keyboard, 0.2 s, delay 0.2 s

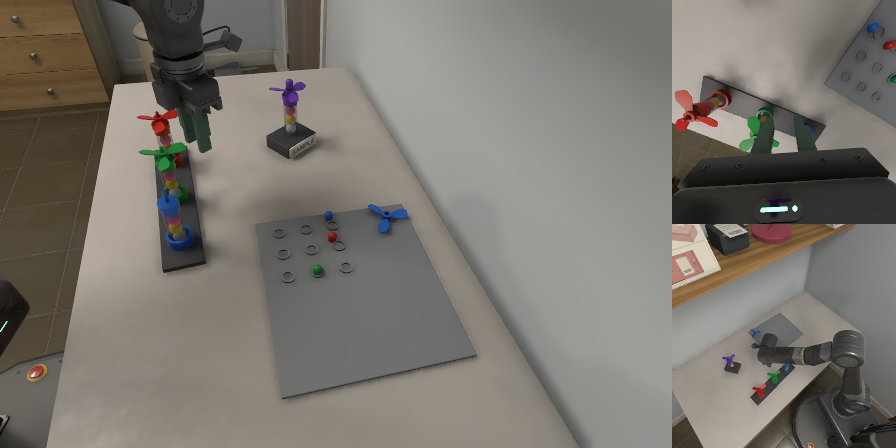R -213 419 586, -1 100 0, 74 1 -67, 28. Base. Camera 573, 3 72 69, 100 -5 0

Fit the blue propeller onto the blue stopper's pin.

> d44 f9 s3 e4
